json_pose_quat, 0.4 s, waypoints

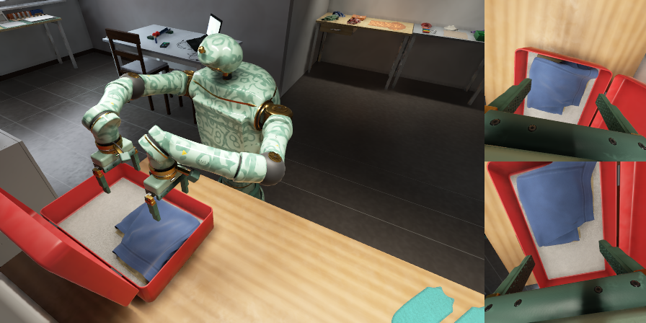R 582 -4 308, 0 -1 -100, 99 17 0, 110. L 548 198 313, 0 -1 -100, 99 16 0, 110. Base. Camera 810 661 895, -60 -47 -65, -64 77 3
{"right": {"position": [0.582, -0.004, 0.308], "rotation": [0.004, 0.645, 0.765, -0.002], "gripper": 0.110}, "left": {"position": [0.548, 0.198, 0.313], "rotation": [0.004, 0.647, 0.762, -0.004], "gripper": 0.110}, "base": [0.000, 0.000, 0.000]}

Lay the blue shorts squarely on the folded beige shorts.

{"right": {"position": [0.582, -0.005, 0.308]}, "base": [0.030, -0.023, 0.078]}
